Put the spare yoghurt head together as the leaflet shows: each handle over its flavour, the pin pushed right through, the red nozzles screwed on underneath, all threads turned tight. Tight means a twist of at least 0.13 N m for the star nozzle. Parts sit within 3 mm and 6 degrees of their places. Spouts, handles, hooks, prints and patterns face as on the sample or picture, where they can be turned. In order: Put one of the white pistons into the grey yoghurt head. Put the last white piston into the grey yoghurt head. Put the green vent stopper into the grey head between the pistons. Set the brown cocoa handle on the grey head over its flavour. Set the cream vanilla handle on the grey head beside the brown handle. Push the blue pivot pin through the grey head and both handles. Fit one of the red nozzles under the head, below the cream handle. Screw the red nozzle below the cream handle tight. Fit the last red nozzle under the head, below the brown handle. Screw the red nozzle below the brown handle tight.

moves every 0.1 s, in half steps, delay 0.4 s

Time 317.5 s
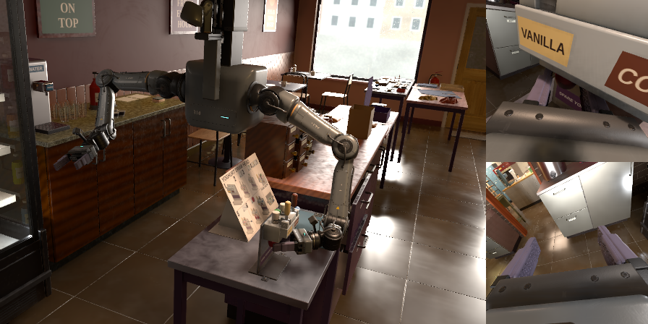C519 R338652648469524408409522536094e347588769 L536690588401507484484500599042e603615643

L501500502500542500500
L501500502500542500500
L501502502500540500500
L501500502500538500500
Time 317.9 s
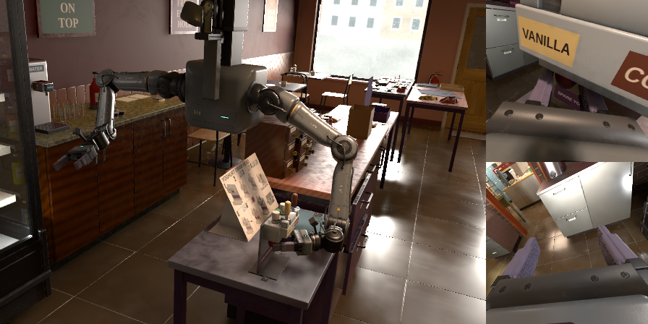C519 R338652648469524408409522536094e347588769 L536690588400507502502500600042e600618639

L500500500500530500500
L500500500499518498500
L498500497499508498500
L496500493
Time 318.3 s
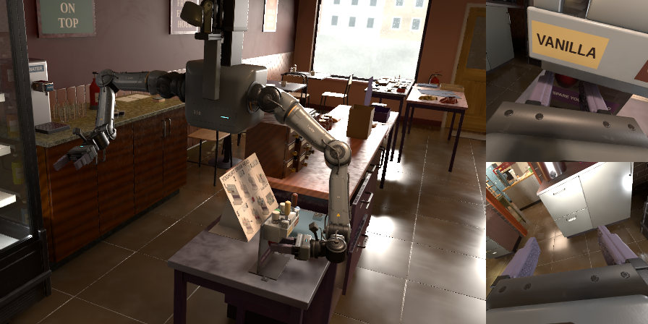C519 R338652648469524408409522536094e347588769 L536690588404507529529500596042e590622631

L487500498
L482500504
L475500506
L478500506
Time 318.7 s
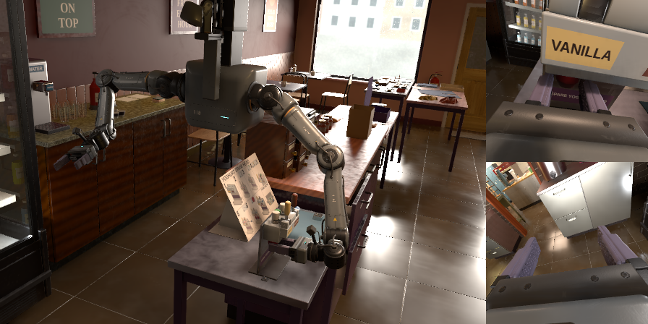C519 R338652648469524408409522536094e347588769 L536690588409507540540500592042e586624627

L491500512
L506500513
L519500507
L525500499
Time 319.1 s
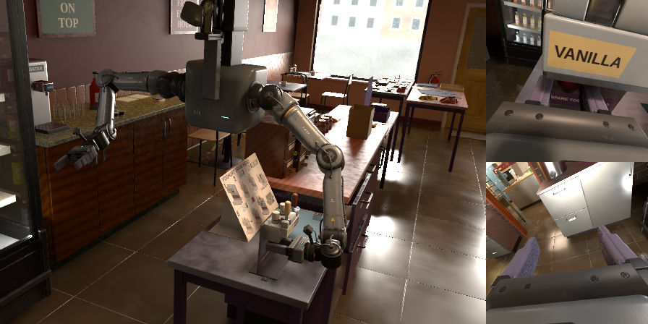C519 R338652648469524408409522536094e347588769 L533690589409507541541500591042e587622627

L524500497
L521500496
L509500492
L493500488
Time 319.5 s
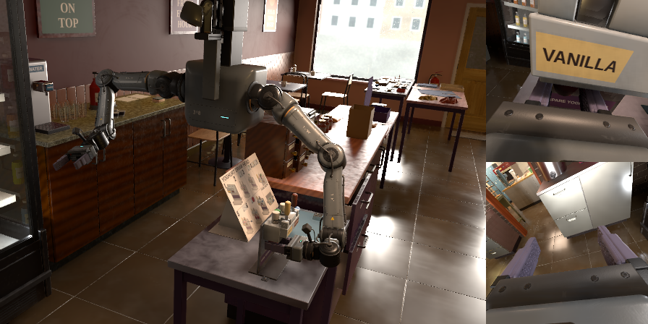C519 R337652648469524408409522536094e347588769 L534689590409507540540500592043e588622628

L481500493
L479500504
L478500506
L479500508
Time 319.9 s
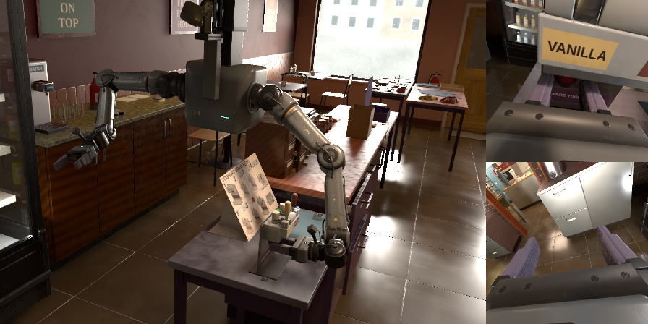C519 R338652648469524408409522536094e347588769 L537689588409507540540500592042e587623628

L491500512
L506500513
L519500507
L526500500
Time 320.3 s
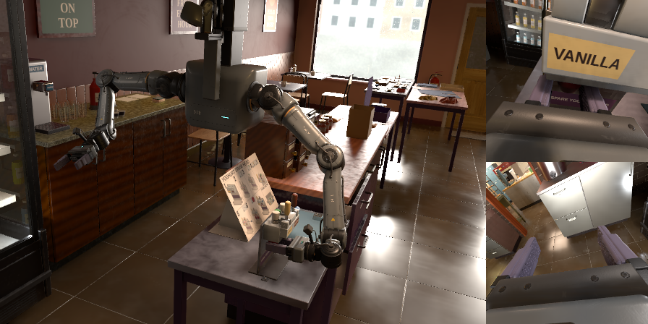C519 R338652648469524408409522536094e347588769 L533689589409507541541500591042e587622627

L526500496
L522500498
L515500502
L509500504
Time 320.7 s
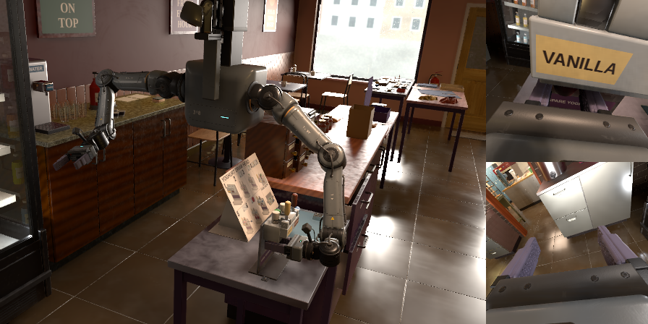C519 R337652648469524408409522536094e347588769 L534689590409507540540500592043e588622628

hold
hold
L496500498
L488500491
